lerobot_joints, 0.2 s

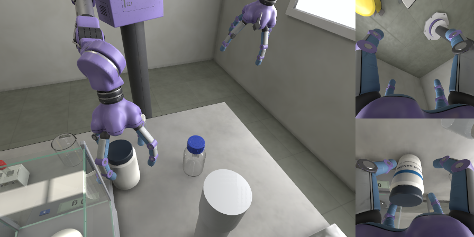R joints 60 22 46 47 -112 -7, 799 -529 1003, 26 -8 -96, 86 48 19, 131, tips 0 -75 179, 75 0 179, 0 76 179, -74 0 179. L joints 91 -11 10 106 162 -170, 720 126 1143, -28 8 -96, -31 -95 1, 195, tips 0 110 179, 110 0 179, 0 -110 179, -110 0 179. Camera 1144 -655 1475, -53 50 -68, 67 74 2
{"right_j1.pos": 59.9, "right_j2.pos": 21.7, "right_j3.pos": 46.1, "right_j4.pos": 47.2, "right_j5.pos": -111.8, "right_j6.pos": -7.3, "right_grip.pos": 67, "right_thumb_x.pos": 0.0, "right_thumb_y.pos": -75.5, "right_thumb_z.pos": 179.2, "right_index_x.pos": 75.3, "right_index_y.pos": -0.5, "right_index_z.pos": 178.6, "right_middle_x.pos": 0.4, "right_middle_y.pos": 75.6, "right_middle_z.pos": 179.2, "right_ring_x.pos": -74.1, "right_ring_y.pos": -0.2, "right_ring_z.pos": 179.0, "left_j1.pos": 90.9, "left_j2.pos": -11.5, "left_j3.pos": 10.1, "left_j4.pos": 105.9, "left_j5.pos": 162.4, "left_j6.pos": -170.0, "left_grip.pos": 100, "left_thumb_x.pos": 0.0, "left_thumb_y.pos": 109.8, "left_thumb_z.pos": 178.8, "left_index_x.pos": 109.8, "left_index_y.pos": 0.0, "left_index_z.pos": 178.8, "left_middle_x.pos": 0.0, "left_middle_y.pos": -109.8, "left_middle_z.pos": 178.8, "left_ring_x.pos": -109.8, "left_ring_y.pos": 0.0, "left_ring_z.pos": 178.8}

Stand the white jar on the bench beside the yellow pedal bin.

{"right_j1.pos": 57.4, "right_j2.pos": 23.6, "right_j3.pos": 49.7, "right_j4.pos": 49.0, "right_j5.pos": -110.9, "right_j6.pos": -8.0, "right_grip.pos": 67, "right_thumb_x.pos": 0.0, "right_thumb_y.pos": -75.7, "right_thumb_z.pos": 179.2, "right_index_x.pos": 75.7, "right_index_y.pos": -0.5, "right_index_z.pos": 178.6, "right_middle_x.pos": 0.4, "right_middle_y.pos": 75.9, "right_middle_z.pos": 179.2, "right_ring_x.pos": -75.4, "right_ring_y.pos": 0.0, "right_ring_z.pos": 178.9, "left_j1.pos": 91.0, "left_j2.pos": -11.5, "left_j3.pos": 10.0, "left_j4.pos": 105.9, "left_j5.pos": 162.3, "left_j6.pos": -169.9, "left_grip.pos": 100, "left_thumb_x.pos": 0.0, "left_thumb_y.pos": 109.8, "left_thumb_z.pos": 178.8, "left_index_x.pos": 109.9, "left_index_y.pos": 0.0, "left_index_z.pos": 178.8, "left_middle_x.pos": 0.0, "left_middle_y.pos": -109.9, "left_middle_z.pos": 178.8, "left_ring_x.pos": -109.9, "left_ring_y.pos": 0.0, "left_ring_z.pos": 178.8}
